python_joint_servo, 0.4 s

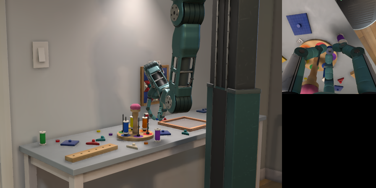R joints 82 3 119 -30 -93 -139, 71 -344 109, 0 -1 -100, 68 74 -1, 15, tips 0 -14 152, 15 9 152, -14 8 152. Torso joints 696. Base. Camera 650 1326 481, -28 -95 -15, -96 28 1
arm.servo_j([1.437, 0.050, 2.074, -0.519, -1.617, -2.426])
arm.gripper.move(0.015)
arm.move_thumb(0.000, -0.014, 0.152)
arm.move_index(0.015, 0.009, 0.152)
arm.move_middle(-0.014, 0.008, 0.152)
torso.move(0.696)
base.move(0.000, 0.000, 0.000)

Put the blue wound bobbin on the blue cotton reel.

arm.servo_j([1.222, 0.150, 2.162, -0.505, -1.764, -2.551])
arm.gripper.move(0.000)
arm.move_thumb(0.000, -0.006, 0.149)
arm.move_index(0.005, 0.003, 0.147)
arm.move_middle(-0.003, 0.002, 0.147)
